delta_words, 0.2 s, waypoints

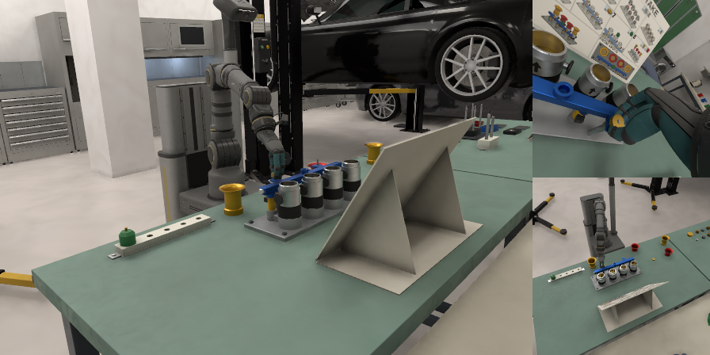R 15 296 1067, -1 100 3, 31 3 -95, 17, tips 12 25 104, 18 55 105, 3 54 105. Base. Camera 419, -1 28 96, 100 4 0

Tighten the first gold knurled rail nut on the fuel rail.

R right 2 up 2 near 2 tipnear 1 cw 34 close 15t503512496i500490497m500494498 B500500500
